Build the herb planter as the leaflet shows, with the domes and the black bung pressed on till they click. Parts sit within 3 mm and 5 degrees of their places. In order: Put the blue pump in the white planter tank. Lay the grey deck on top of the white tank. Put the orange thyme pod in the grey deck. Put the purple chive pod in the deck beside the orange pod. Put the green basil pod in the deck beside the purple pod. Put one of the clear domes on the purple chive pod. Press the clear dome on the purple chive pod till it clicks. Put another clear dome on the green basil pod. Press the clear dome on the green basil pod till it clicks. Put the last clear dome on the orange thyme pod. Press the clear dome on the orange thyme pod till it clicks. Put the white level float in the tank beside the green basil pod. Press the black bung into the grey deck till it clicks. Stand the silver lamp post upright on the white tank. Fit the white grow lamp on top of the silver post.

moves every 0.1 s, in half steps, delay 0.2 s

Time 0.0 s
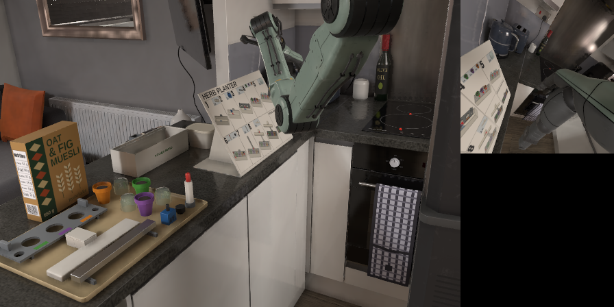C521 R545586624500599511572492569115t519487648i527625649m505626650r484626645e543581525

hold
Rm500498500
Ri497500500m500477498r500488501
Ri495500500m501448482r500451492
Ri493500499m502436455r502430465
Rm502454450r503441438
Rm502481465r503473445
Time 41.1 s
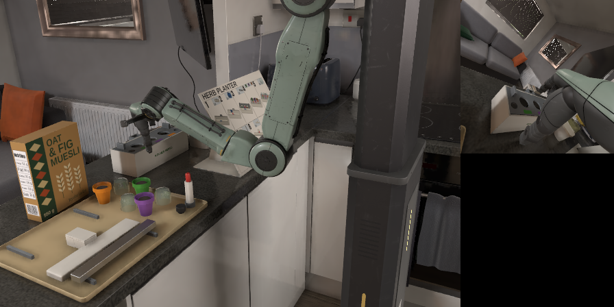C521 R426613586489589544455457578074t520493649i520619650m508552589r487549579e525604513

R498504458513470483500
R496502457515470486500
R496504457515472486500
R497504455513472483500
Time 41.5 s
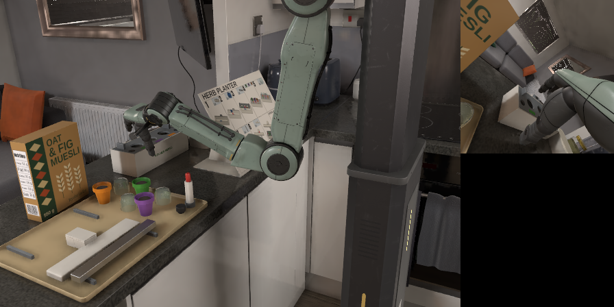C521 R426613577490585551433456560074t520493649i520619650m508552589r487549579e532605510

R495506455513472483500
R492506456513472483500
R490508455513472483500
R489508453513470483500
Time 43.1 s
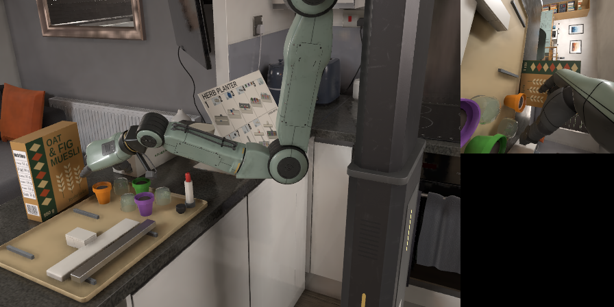C521 R408622533475565572405496470074t520493649i520619650m508552589r487549579e534605505

R498508501501496498500
R499506504
R499502502
hold
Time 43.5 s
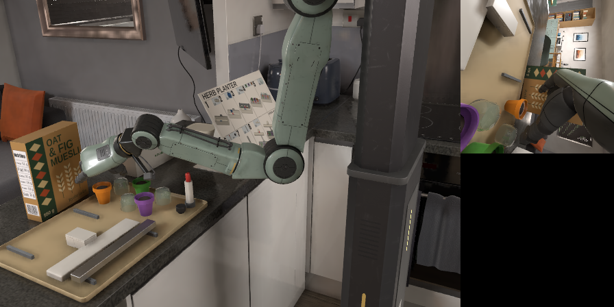C521 R406624531473564572406501465074t520493649i520619650m508552589r487549579e531605505

hold
R499506504t500502500i500501500
R498512508t500505500i500497500
R497522511499500502500t500508500i500494500
R495530515t500510500i500492499
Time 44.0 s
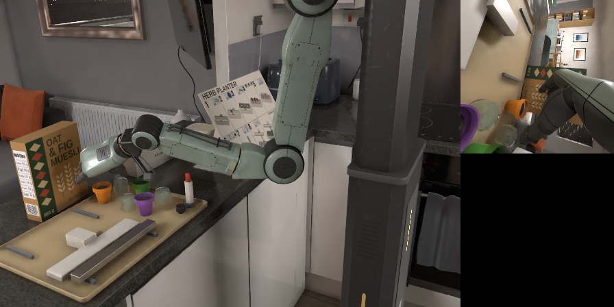C521 R406624532473564572406500465074t520493649i520619650m508552589r487549579e531605505

R495532515t499510500
R495530515t500510500
R497522511t500504500i500498499
R498514506t500503500i500495500
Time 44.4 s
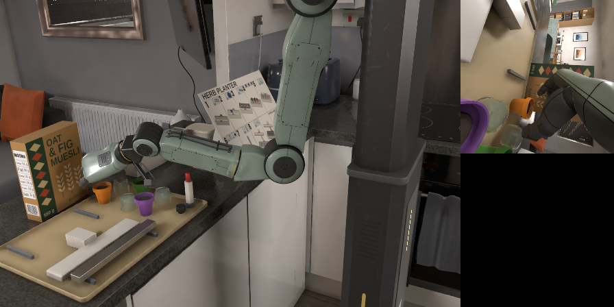C521 R405630535473564572406500465057t520504649i520608651m508552589r487549579e532605506

Rt500502500i500494500
Ri500495500
R500500500t500502500
Rt500511499i500489500m500500498r500500498
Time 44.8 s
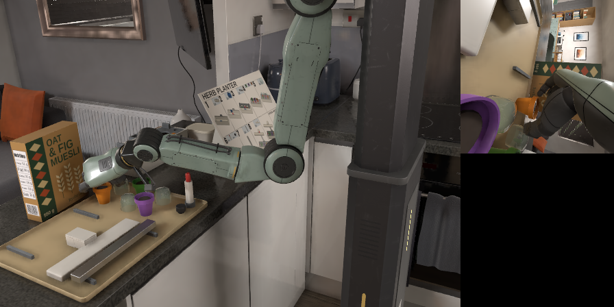C521 R404634537473564572406500465049t520510649i520604650m508552589r487549579e532605506

Rt500501500i500497500m500500501r500500501
Rt500502500i500496500
Rt500502500i500496500
hold
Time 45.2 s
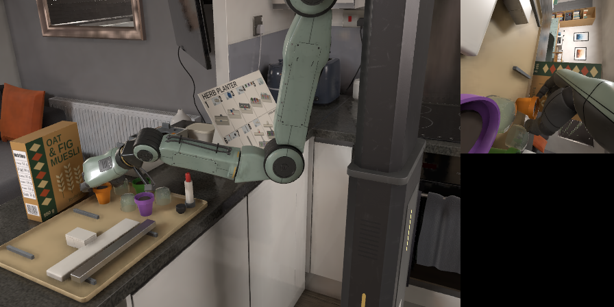C521 R404634537473564572406500465040t520516649i520596650m508552589r487549579e532605506

Rt500504500i500495500
Rt500504500i500495500
Rt500504500i500495500
Rt500499500i499500500
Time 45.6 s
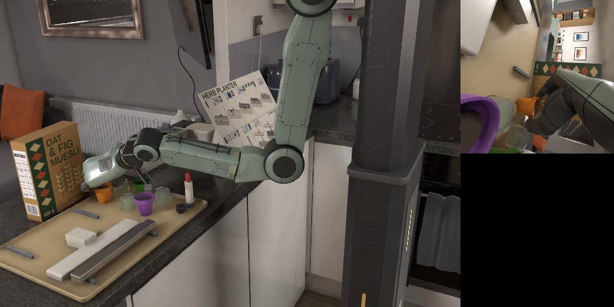C521 R404634537473564572406500465034t520519649i520591650m508552590r487549580e532605506

Rt500503499i500496499m500500499r500500499
Rt501508499i501492499m500500496r500500496
Rt500511499i501490499
Ri501491499m500500496r500500496
R500498500t500511499i501489498m500500496r500500497
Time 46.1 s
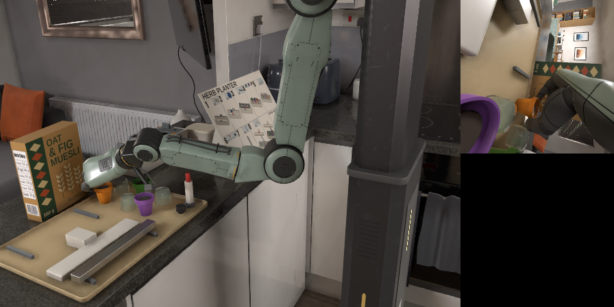C521 R404634537473564572406500465032t520520648i520589650m508552588r487549579e532605506

R500490500m500500496r500500497
R501478502m500500496r500500497
R504460507498504499500m500500496r500501497
R509446517498506499500
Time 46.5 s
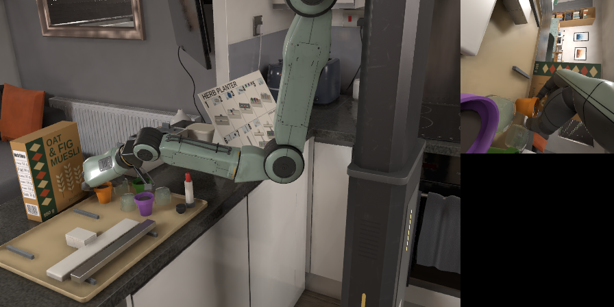C521 R404633537473564572406500465031t520521649i519588650m508553583r487549574e532605506

R516436536500510500500m500500497r500501497
R523436557500514500500
R529442571500514500500m500501497r500501497
R532452583502516501500
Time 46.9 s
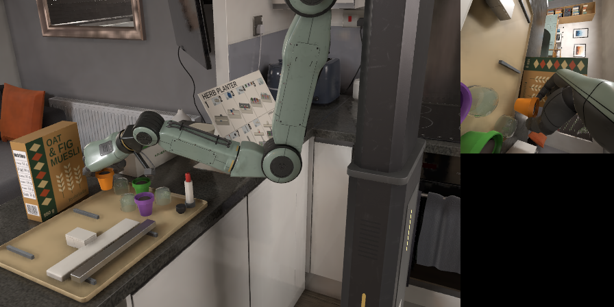C521 R406622541476565572405499469031t520521649i519588650m508553579r487550571e531605506

R530462588502518501500
R529472590501520498500
R529478592501522498500
R528484596502524501500
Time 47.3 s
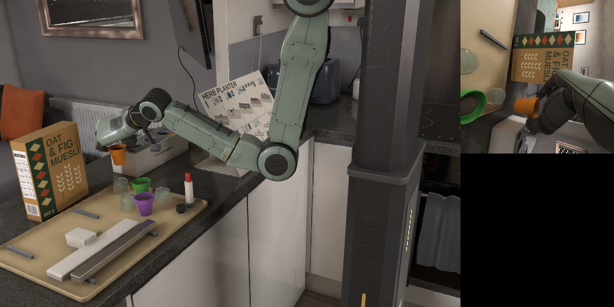C521 R414611559484565575402499481031t520521649i519588650m508554576r486551568e529604509

R529490598502524501500
R527492598500524500500
R526498595501524498500
R525500597502524499500
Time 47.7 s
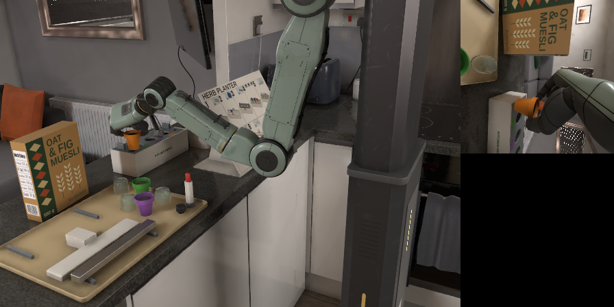C521 R421607580498565576400499498031t520521649i519588650m508554576r486551568e525603513

R525502599502522501500
R523502599502522501500
R523504599500520500500
R521506598500520500500
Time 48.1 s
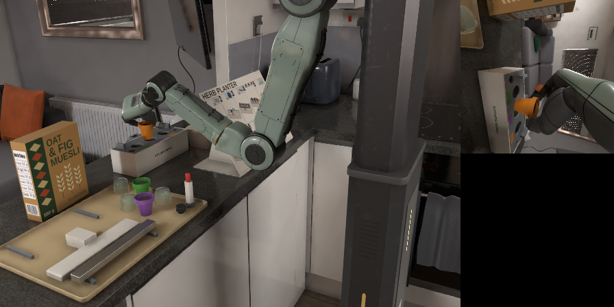C521 R427607602511565575401499515031t520521649i519588650m508554576r486551568e520601520

R518506593502518501500
R515506582502514501500
R510508557502508501500
R505512533502504501500
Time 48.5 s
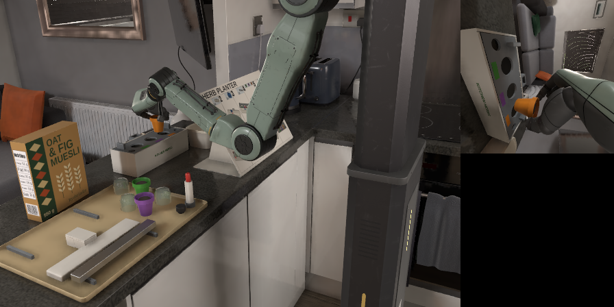C521 R433608624523565573405500531031t520521649i519588650m508554576r486551568e514598529

R502512513
R499510502500500500500
hold
hold
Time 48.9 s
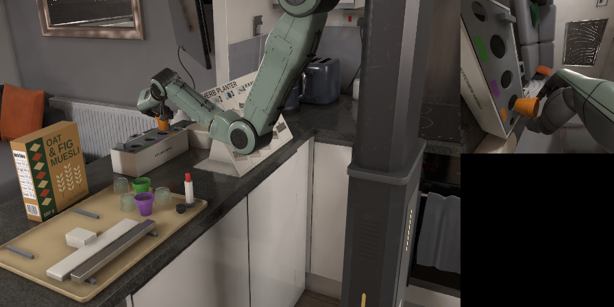C521 R434610633526564572406499535031t520521649i519588650m508554576r486551568e512596533

hold
R498510499501500498500
R494516498
R496514499
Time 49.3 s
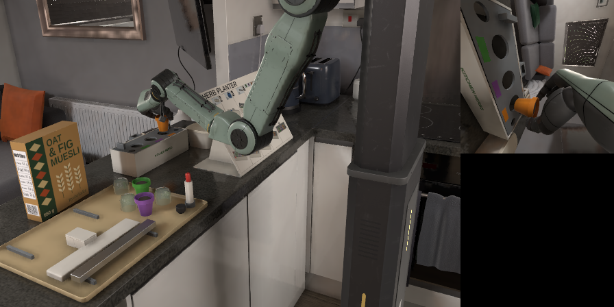C521 R434611633526565572406499535031t520521649i519588650m508554576r486551568e512596533

R498510499
R500512500
R500514500
R501516498
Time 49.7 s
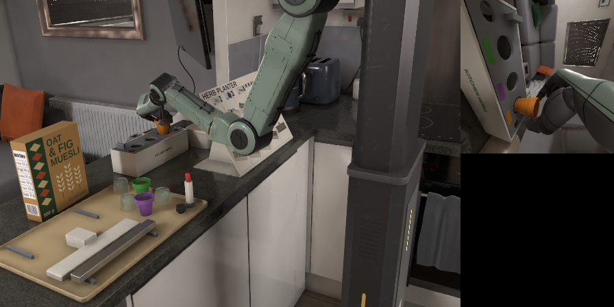C521 R433614633527564572406500535031t520521649i519588650m508554576r486551568e512596532

R501520498
R500528500
R500532500
R500524500
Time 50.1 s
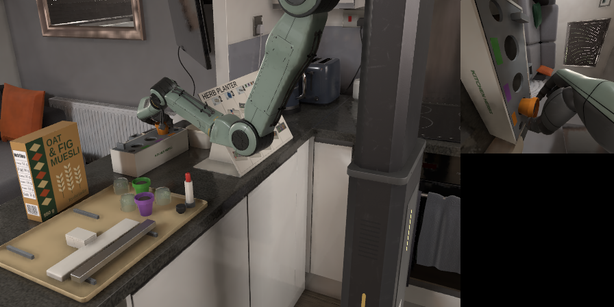C521 R434618633527564572406500535031t520521649i519588650m508554576r486551568e513597532

R500514500
R500506500
R500504500
hold
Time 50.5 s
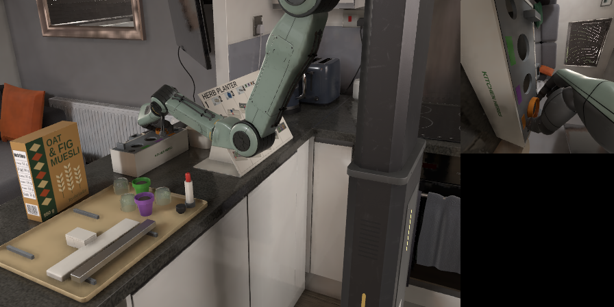C521 R434623633527564572406500535031t519521649i519588650m508554576r486551568e514597531

R500502500
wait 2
Rt500505499i501495499
Rt501500500i501500500
Rt500499500i500501500
hold
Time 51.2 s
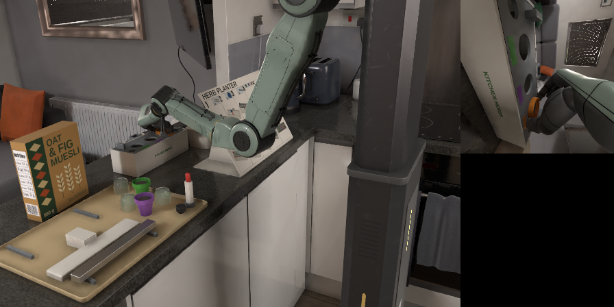C521 R433624633527564572406500535032t518520648i519589650m508554576r486551568e514597531

R500502500t500499500i500501500
Ri500501500
Rt500495500i500506500m500500501r500500501
Rt501491500i500511500m500499506r500498506
Rt502489500i501513500m500500507r500499506
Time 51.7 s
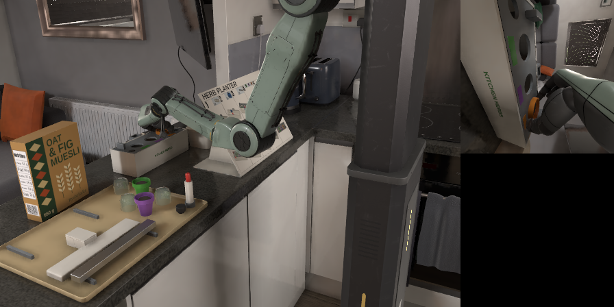C521 R434624633527564572406500535034t518519649i519590650m508554576r486551568e514597531

Rt502493500i501511500m500500507r500499507
Rt502496500i501507500m500500507r500499506
Rt501499500m500499506r500499505
R499496498
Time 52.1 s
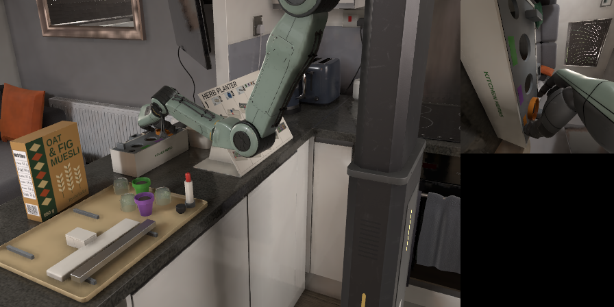C521 R434624633527564572406500535049t519509649i519601650m508553583r487549574e514597531

R498488493m500500502
R493474488t501500500i500501500r500500501
R491456481t500504500i500495500
R490456464501498498500t500509500i500491500m500500498r500500498
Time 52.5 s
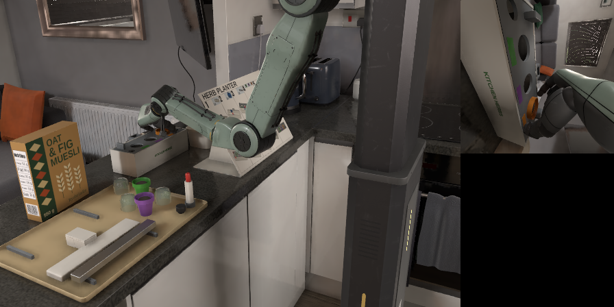C521 R433623632527564572406500535051t520509649i520606650m508552589r487548579e514597531

R488468442502494499500t500501500i500498500m499500500r500500501
R489484424503490497500i499500500m500500501r500500501
R488494409503488497500r500500501
R488500400505484497500
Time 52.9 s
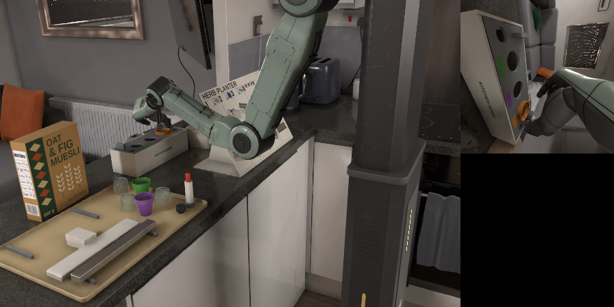C521 R431614624525564573405500532042t520515649i520599650m508552588r487548579e514598528

R489504398502480499500
R488506400501478498500
R488508400501478498500
R488510400501476498500
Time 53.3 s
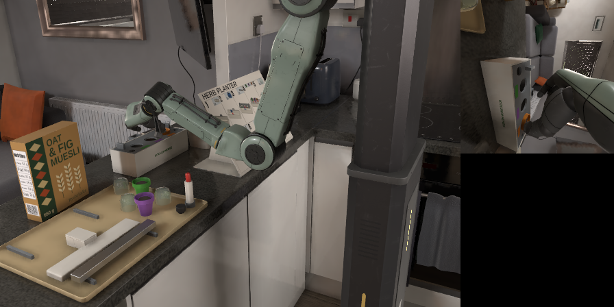C521 R428614602517561577402501520046t520511649i519601650m508552590r487548580e521602518

R488510400499472498500
R489512403498472499500
R488514402498470501500
R488516402496470499500
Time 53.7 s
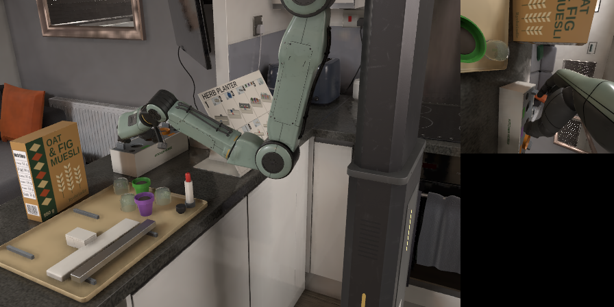C521 R425615580503560580400503501046t520511649i519601650m508552590r487548580e530605511

R488518402496470499500
R487520404496468501500
R487518404496468501500
R488518407496470501500
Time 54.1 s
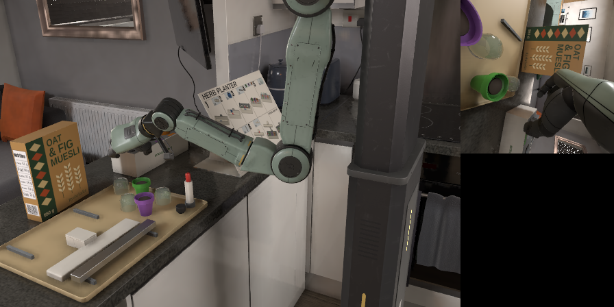C521 R422619558485562577402503479046t520511649i519601650m508552590r487548580e539606507

R487516412495472503500
R488512430496478501500
R490508449496486501500
R495506467498490501500
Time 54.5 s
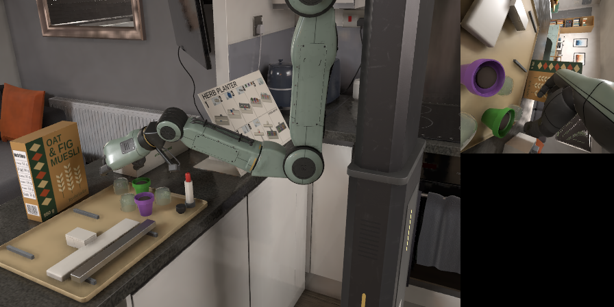C521 R418623537468563570410501457046t520511649i519601650m508552590r487548580e545606506

R497502482
R498500491498498499500
R499500498498498499500
R500500500
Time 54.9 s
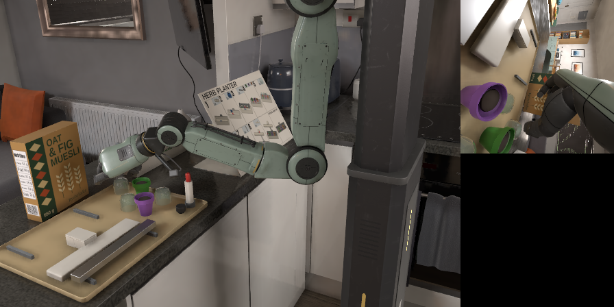C521 R417624529462564567413501451046t520511649i519601650m508552590r487548580e546606505

hold
R500500500
B496500500
B486500501
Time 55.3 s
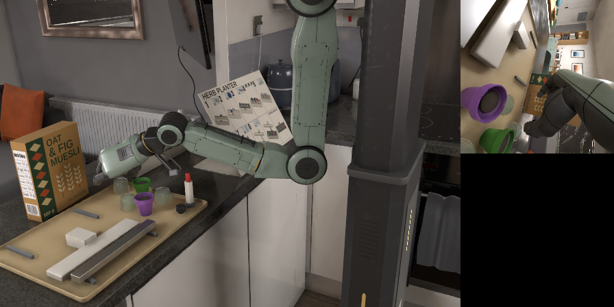C521 R416624528462564566414500450046t520511649i519601650m508552590r487548580e546606505

B472500501
B460500501
B454500502
B454500502
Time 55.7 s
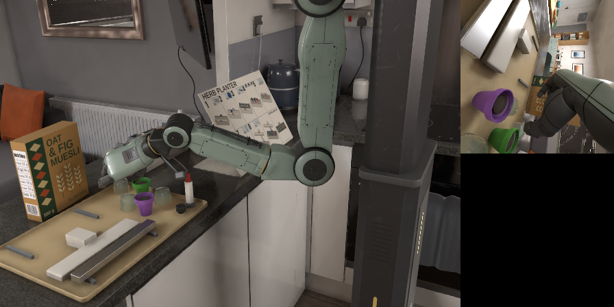C521 R423624524462565566414501450046t520511649i519601650m508552590r487548580e551606502

B460500502
B472500501
B486500501
hold
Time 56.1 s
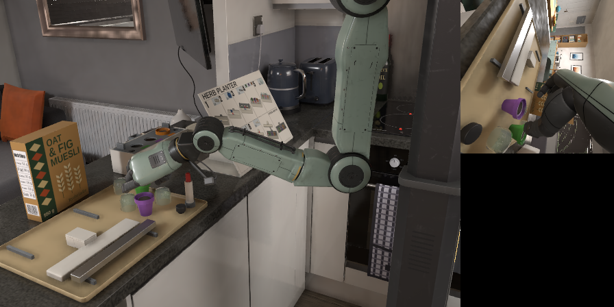C521 R441623513461564566414500449046t520511649i519601650m508552590r487548580e568606492

hold
hold
hold
hold
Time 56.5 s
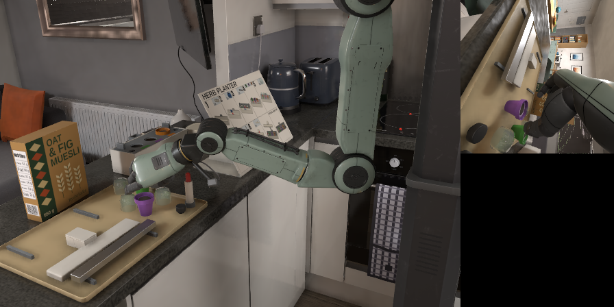C521 R441624513461564566414500449046t520511649i519601650m508552590r487548580e571606491

R501504502
R496514505
R495524511
R493530515
